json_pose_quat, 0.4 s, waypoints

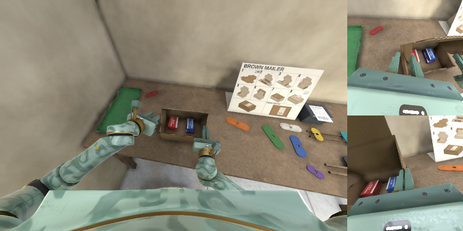R 408 -159 116, 99 -14 -8, -14 -99 0, 2. L 434 91 187, 75 -34 -56, -45 -89 -6, 27. Base. Head 0 54. Camera 123 0 629, 58 0 -81, 0 -100 0
{"right": {"position": [0.408, -0.159, 0.116], "rotation": [0.048, 0.733, -0.054, 0.677], "gripper": 0.002}, "left": {"position": [0.434, 0.091, 0.187], "rotation": [0.080, 0.857, -0.217, 0.460], "gripper": 0.027}, "base": [0.000, 0.000, 0.000], "head": [0.000, 0.951]}

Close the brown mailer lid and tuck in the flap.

{"right": {"position": [0.408, -0.160, 0.114], "rotation": [0.049, 0.735, -0.055, 0.674], "gripper": 0.000}, "left": {"position": [0.464, 0.098, 0.254], "rotation": [0.148, 0.802, -0.442, 0.373], "gripper": 0.030}, "base": [0.000, 0.000, 0.001], "head": [0.002, 0.951]}
